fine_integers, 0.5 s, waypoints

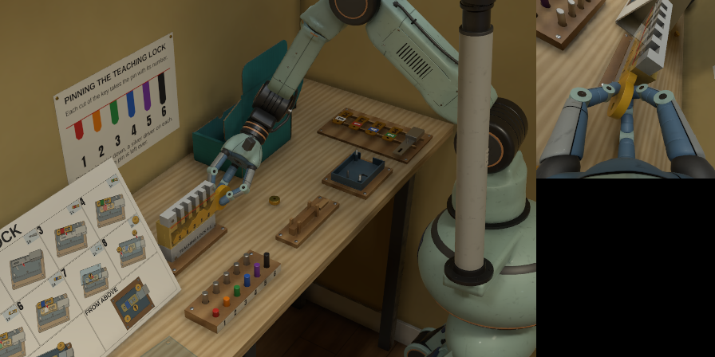R 462 262 72, 0 82 -57, 100 3 5, 5, tips 0 -16 146, 6 6 143, -4 5 145. Base. Camera -445 1345 1101, 48 -67 -57, -81 -58 0
46229,26160,7193,-16030,-16871,-8902,467,0,-1607,14607,608,569,14337,-367,549,14476,0,0,0

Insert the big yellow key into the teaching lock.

46229,26160,7193,-16027,-16862,-8944,2349,0,-2850,14633,1749,1174,14542,-1840,1359,14590,8,14,2
